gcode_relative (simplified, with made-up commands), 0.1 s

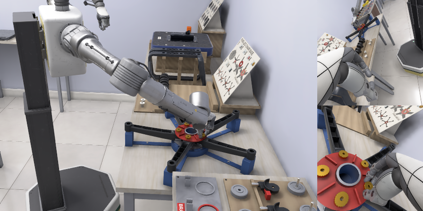R 546 -505 872, 0 0 -100, 83 55 0, 16, tips 16 34 134, 26 65 135, 7 67 135, -11 47 60. L 365 579 1093, 0 0 -100, -17 99 0, 4, tips 17 -36 122, 19 -66 124, 7 -47 80, -11 -43 71. Base. Camera -117 -1516 1620, 36 81 -46, 92 -38 4

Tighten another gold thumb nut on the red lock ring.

T1 G91 G1 X0.1 Y0.3 Z1.0 A0.0 B0.0 C0.0 S2.7
T1 M100 (thumb) -1.1 -22.2 7.2
T1 M100 (index) 2.1 9.9 3.6
T1 M100 (middle) 1.1 11.2 4.7
T2 G91 G1 X0.0 Y0.0 Z0.0 A0.0 B0.0 C0.0 S3.6
